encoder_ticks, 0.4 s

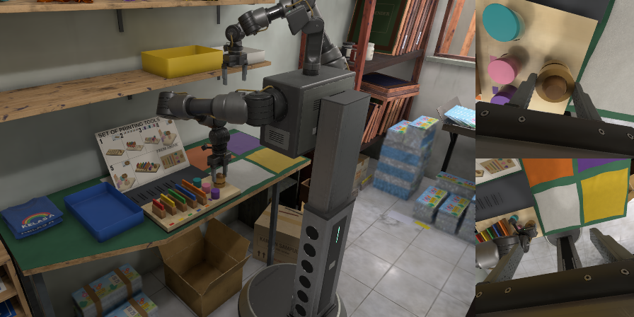R joints 153 -8 -135 96 -25 57 -157, 457 6 490, 0 0 -100, 0 -100 0, 110. L joints 84 23 -118 123 -66 -21 7, 370 178 75, 0 0 -100, 2 -100 0, 57. Torso joints 822. Base. Camera -699 1100 895, 64 -62 -46, -69 -72 2
3791,1956,516,3137,1760,2696,258,110,3003,2314,701,3445,1294,1808,2133,57,822,0,0,2048

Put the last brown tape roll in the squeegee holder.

3790,1956,516,3137,1760,2696,258,110,2987,2313,697,3429,1302,1795,2117,51,822,0,0,2048
